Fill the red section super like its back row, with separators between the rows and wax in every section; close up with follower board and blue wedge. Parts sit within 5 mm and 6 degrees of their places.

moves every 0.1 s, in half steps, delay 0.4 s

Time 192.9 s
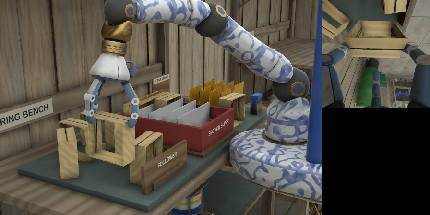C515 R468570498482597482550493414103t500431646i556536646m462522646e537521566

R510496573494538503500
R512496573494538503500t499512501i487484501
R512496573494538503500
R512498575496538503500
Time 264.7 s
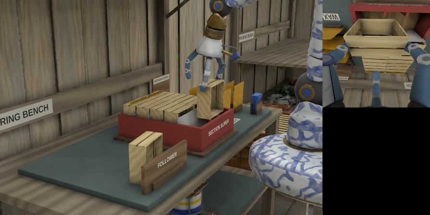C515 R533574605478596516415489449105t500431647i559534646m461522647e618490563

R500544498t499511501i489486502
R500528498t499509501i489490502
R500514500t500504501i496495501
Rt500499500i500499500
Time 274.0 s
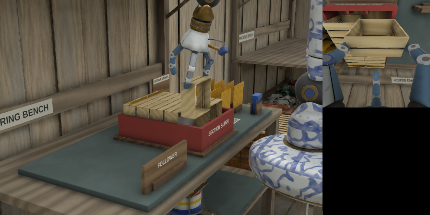C515 R520565580477596517414488451105t500432646i559535646m462522646e614490564

R500510502
R501508504
R503508504
R503506506
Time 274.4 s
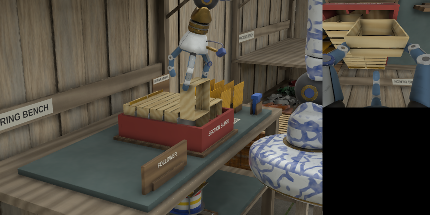C515 R520567582478596515414488451105t500432646i559535646m462522646e613490566

R503506506
R503506504
R500508502
R500510502
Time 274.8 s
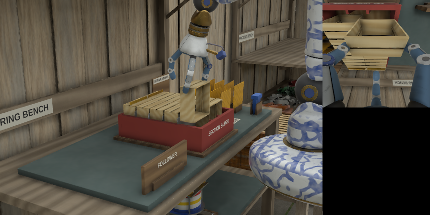C515 R520569582478596515414488451105t500432646i559535646m462522646e612490566

R500510500
R500510500
hold
hold
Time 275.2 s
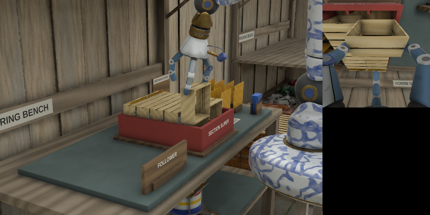C515 R520571583478596515414488451105t500432646i559535646m462522646e612490566

R502500500
hold
R500502500
R496510501
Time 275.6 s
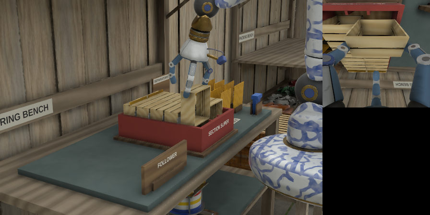C515 R520573583478596515414488451105t500432646i559535646m462522646e612490566

R494522503
R493532503
R494536503
R496536503
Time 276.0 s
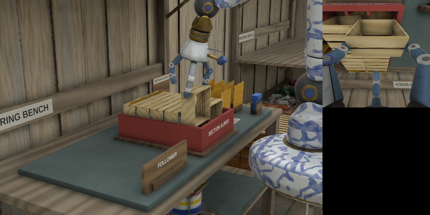C515 R520573583478596515414488451105t500432646i559535646m462522646e612490566

R500536500
R500528500
R500518500t499509501i490490501
R500508500t500503501i497496501
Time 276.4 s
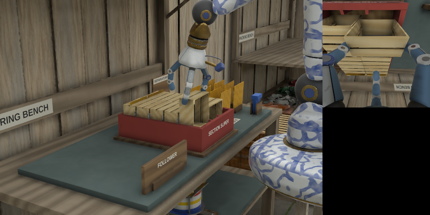C515 R519579584478596515414488451105t500432646i559535646m462522646e609490568

Rt500499500i501500500
Rt500499500m499501500
R502500500t500499500i502500500m498501500
Rt500498500i502500500m497502500
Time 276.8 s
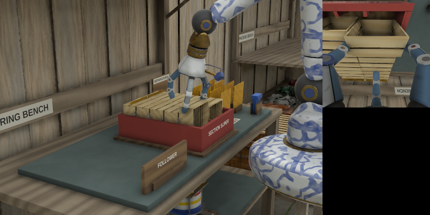C515 R519585584478596515414488451105t500432646i559535646m462522646e606490570

Rt500496499i504502500m494503500
Rt500494499i508504500m485509500
Rt500494500i509504500m479512500
Rt500499501i505502501m482511500
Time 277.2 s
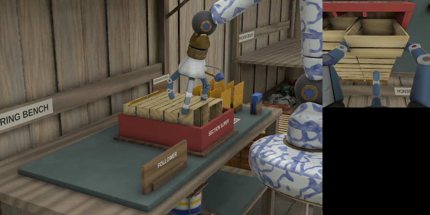C515 R519586584478596515414488451108t500429646i560536646m461523646e606490570

Rt500502501i500499501
Ri497498501
Rt500502500i496498500
Ri496498500
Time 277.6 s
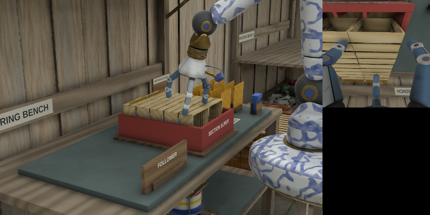C515 R519586584478596515414488451130t500423646i569540646m447531647e606490570

Ri497498500
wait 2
R506486511500500498500t500501500i499499500m501499500
R517474525499500496500t500507500i494497500m506496500
R534476553497500494500t500511500i490495500m510494500
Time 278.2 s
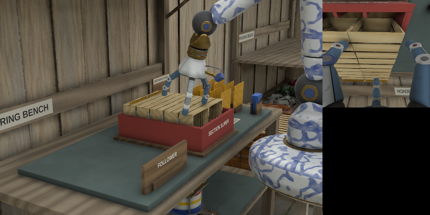C515 R519586584478596515414488451133t500426646i566538647m437537647e606490570

R548488574495500493500t500510500i491495500m510494500
R557496587494500489500t500507500i491495500m510494500
R559498589494500489500t500505500i491494500m510494500
R559498589494500489500t500505500i491494500m510494500
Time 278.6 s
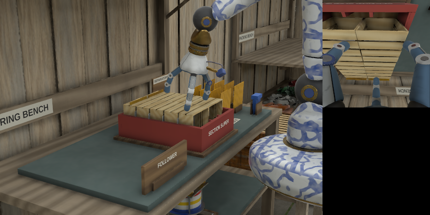C515 R522582587480597515414490451123t500431647i561535647m440535647e608490569

R562498590494502489500t500506500i490494500m510494500
R560498591496502489500t500508500i490495500m510494500
R559500589496500489500t500508500i490495500m510494500
R559498589496500489500t500508500i490494500m511494500
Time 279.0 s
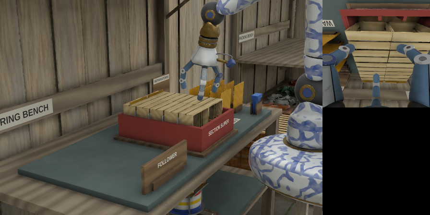C515 R532582603485598511413492451101t500440647i551529647m451528647e611490569

R559498589494500489500t500509500i489494500m511494500
R557502587494500489500t500512500i489494500m511494500
R554510582496500491500t500512500i489493500m511494500
R545520567499502492500t500512500i489493500m511493500
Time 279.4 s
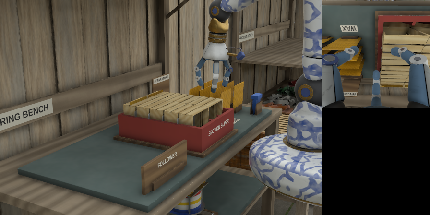C515 R546581623493600505413497451074t500450647i537522647m465520647e610490572

R531526547t500512500i489493500m505497500
R517520523t500512500i494497499m506497499
Rt500512500i495497499
Rt500501500i496498499m504498499
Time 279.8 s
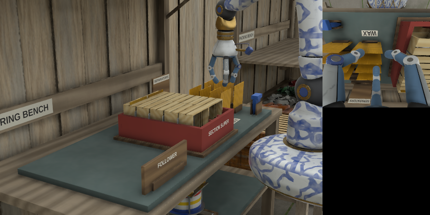C515 R556582639499600501413500451048t500462647i526515647m476514647e606491580

Rt500503498i492495497m508495497
Rt500505500i499500500m500499500
Rt500504499i498499499m501499499
Rt500506499i496498498m504498498
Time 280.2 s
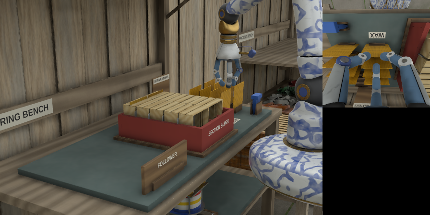C515 R561586646501600501412501452025t500477647i517509647m484510647e604491584

Rt500499500i502501501m498501501
Rt500502500i499499500m501499500
Rt500500501i504502502m496502502
Ri503502501
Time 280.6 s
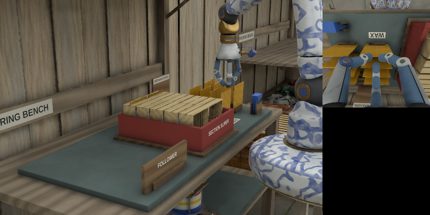C515 R561586645501600501412502452015t500482646i512507645m487507645e604491584

hold
hold
R498506500
R498510502498500500500
R498514502
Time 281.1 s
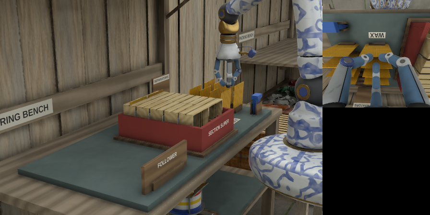C515 R561586645501600501412502452017t500483646i514508646m486508646e604491584

R498514502498500502500
R498518502
R500520502t500502500i498499500m502499500
R500516500t500504500i496498500m504498500
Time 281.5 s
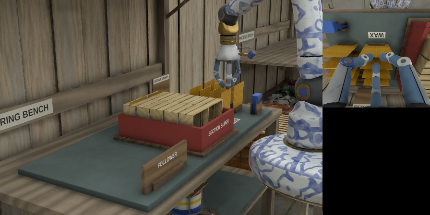C515 R560587646501600501412501452018t500483646i515508646m486508646e604491585

R500510500t500504500m504498500
R500506500t500504500i496498500m504498500
Rt500504500i496497500m504498500
Rt500504500i496497500m504498500
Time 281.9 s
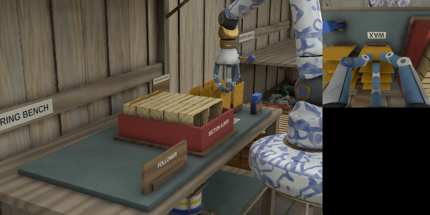C515 R560591646500600500412500452016t500484646i514508646m486508647e603492586

Rt500504500i496497500m505497500
Rt500499500i495498500m500500499
Rt500502499i497499499m503498498
Rt500505497i494497496m508496495
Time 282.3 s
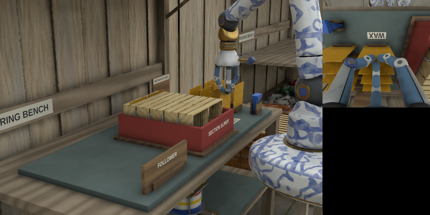C515 R560592646500600500412500452006t500489646i509505647m491505647e602492587

Rt500509496i490495493m512493493
Rt500509496i489495493m513493493
hold
hold
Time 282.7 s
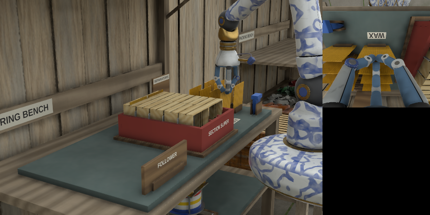C515 R560592646500600500412500452003t500490647i507503647m491505647e602492587

R500476498
R499452496
R493432485502502500500
R485422472502504502500
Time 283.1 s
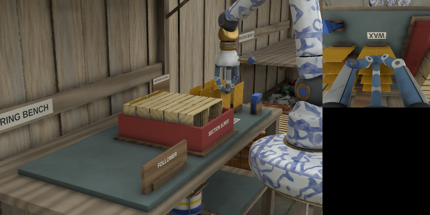C515 R560592646500600500412500452000t500492646i506503646m492505647e602492587

R478412459502504502500
R475410454502502502500
R464416450503502504500
R453428446503502504500
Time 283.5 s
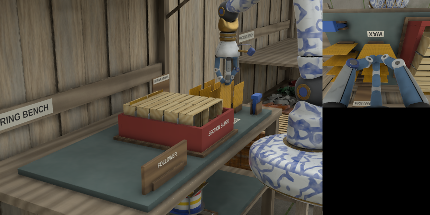C515 R559582644500600501412500453000t500492646i506503646m492505647e605491583

R435456445501502504500
R419482446501500506500
R409496446499500508500
R406498444499500508500
